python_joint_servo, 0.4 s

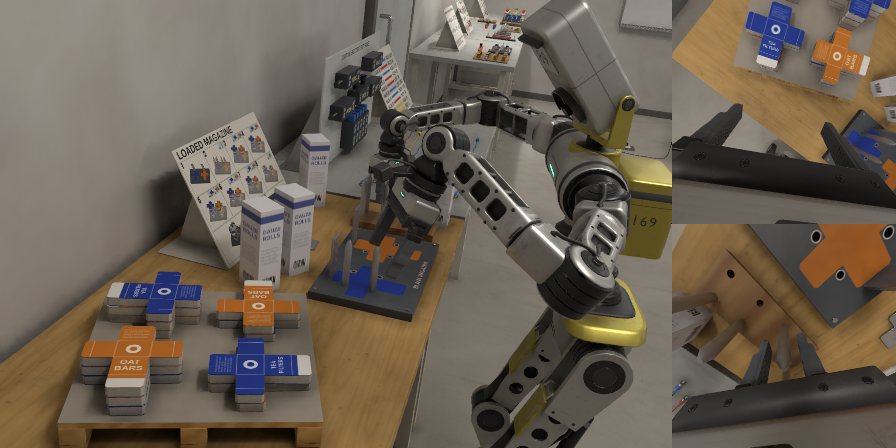R joints 93 57 -99 92 -89 83 -109, 473 -314 96, 0 0 -100, 59 81 0, 36. L joints 79 77 -51 116 -99 104 -126, 417 382 266, 35 13 -93, 34 -94 0, 110. Torso joints 430. Base. Camera 358 1423 771, 13 -91 -40, -98 -18 9
right.servo_j([1.618, 0.999, -1.731, 1.610, -1.547, 1.449, -1.901])
right.gripper.move(0.036)
left.servo_j([1.372, 1.336, -0.892, 2.018, -1.734, 1.815, -2.207])
left.gripper.move(0.110)
torso.move(0.430)
base.move(0.000, 0.000, 0.000)

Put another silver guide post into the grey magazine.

right.servo_j([1.618, 0.999, -1.731, 1.609, -1.546, 1.449, -1.901])
right.gripper.move(0.000)
